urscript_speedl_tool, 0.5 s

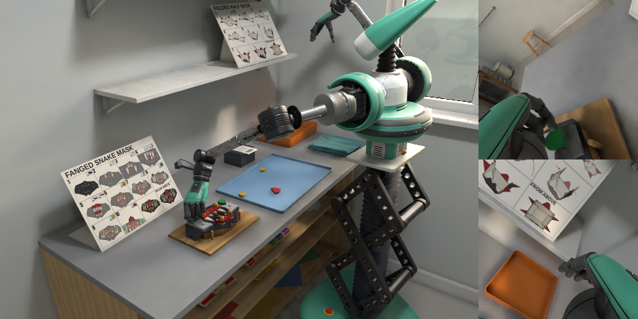R 405 257 2050, 0 100 0, -78 0 62, 96, tips 15 -12 123, 21 106 124, 4 106 125, -13 107 122, -28 104 102. L -174 762 1226, 6 100 -3, 33 1 94, 13, tips 17 -27 107, 17 -65 108, 6 -45 63, -10 -43 56, -22 -42 51. Base. Camera 827, -1 40 92, 100 2 0

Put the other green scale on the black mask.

speedl(in_tool([0.000, 0.000, 0.000, 0.00, 0.00, 0.00]), a=5) # right
rq_move(0) # right
set_thumb([0.000, 0.000, 0.000]) # right
set_index([0.000, 0.000, 0.000]) # right
set_middle([0.000, 0.000, 0.000]) # right
set_ring([0.000, 0.000, 0.000]) # right
set_little([0.000, 0.000, 0.000]) # right
speedl(in_tool([0.001, -0.001, 0.022, 0.00, 0.00, -0.02]), a=5) # left
rq_move(255) # left
set_thumb([0.000, 0.000, 0.000]) # left
set_index([0.000, 0.000, 0.000]) # left
set_middle([0.000, 0.000, 0.000]) # left
set_ring([0.000, 0.000, 0.000]) # left
set_little([0.000, 0.000, 0.000]) # left
set_base([0.000, 0.000, 0.000])
